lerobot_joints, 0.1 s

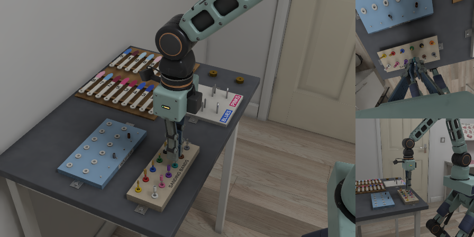R joints 4 17 -4 116 1 46 1, 444 -55 67, 1 0 -100, -16 -99 0, 6. Torso joints 236. Base. Camera 272 603 686, 19 -77 -61, -96 -26 2
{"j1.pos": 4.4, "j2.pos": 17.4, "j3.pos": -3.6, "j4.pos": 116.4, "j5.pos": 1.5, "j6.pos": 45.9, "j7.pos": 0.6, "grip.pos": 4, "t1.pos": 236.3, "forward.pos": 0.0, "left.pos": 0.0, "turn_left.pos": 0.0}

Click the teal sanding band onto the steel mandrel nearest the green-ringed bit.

{"j1.pos": 4.4, "j2.pos": 17.7, "j3.pos": -3.6, "j4.pos": 116.6, "j5.pos": 1.5, "j6.pos": 45.4, "j7.pos": 0.5, "grip.pos": 0, "t1.pos": 236.3, "forward.pos": 0.0, "left.pos": 0.0, "turn_left.pos": 0.0}
